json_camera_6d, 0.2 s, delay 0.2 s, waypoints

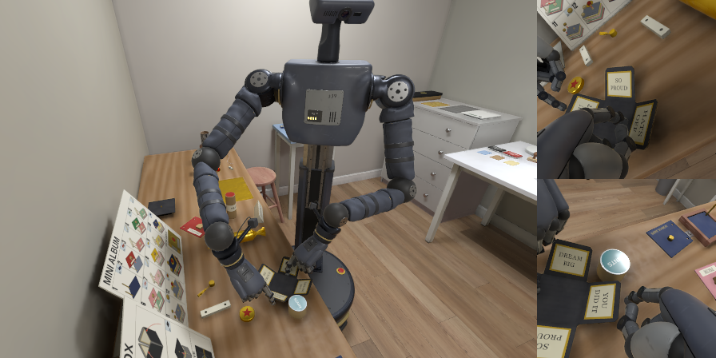R -43 326 769, -2 69 72, 72 51 -47, 0, tips 33 78 94, 29 110 122, 5 40 64, -10 38 59, -22 37 55. L 124 295 869, 13 83 54, 91 -32 27, 0, tips 33 -78 95, 29 -110 121, 5 -40 64, -9 -38 59, -21 -38 54. Base. Camera 711, 0 -87 -49
{"right": {"position": [-0.043, 0.326, 0.769], "rotation": [0.689, -0.514, 0.511, 0.724, 0.505, -0.469], "gripper": 0.000, "thumb": [0.033, 0.078, 0.094], "index": [0.029, 0.110, 0.122], "middle": [0.005, 0.040, 0.064], "ring": [-0.010, 0.038, 0.059], "little": [-0.022, 0.037, 0.055]}, "left": {"position": [0.124, 0.295, 0.869], "rotation": [-0.397, -0.451, 0.799, 0.909, -0.316, 0.273], "gripper": 0.000, "thumb": [0.033, -0.078, 0.095], "index": [0.029, -0.110, 0.121], "middle": [0.005, -0.040, 0.064], "ring": [-0.009, -0.038, 0.059], "little": [-0.021, -0.038, 0.054]}, "base": [0.000, 0.000, 0.000]}

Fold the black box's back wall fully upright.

{"right": {"position": [-0.036, 0.313, 0.783], "rotation": [0.689, -0.513, 0.512, 0.725, 0.505, -0.469], "gripper": 0.000, "thumb": [0.033, 0.078, 0.094], "index": [0.029, 0.110, 0.122], "middle": [0.005, 0.039, 0.065], "ring": [-0.010, 0.038, 0.059], "little": [-0.022, 0.037, 0.054]}, "left": {"position": [0.125, 0.303, 0.874], "rotation": [-0.411, -0.449, 0.793, 0.902, -0.323, 0.285], "gripper": 0.000, "thumb": [0.033, -0.078, 0.095], "index": [0.028, -0.110, 0.121], "middle": [0.005, -0.040, 0.064], "ring": [-0.009, -0.037, 0.059], "little": [-0.022, -0.037, 0.055]}, "base": [0.000, 0.000, 0.000]}
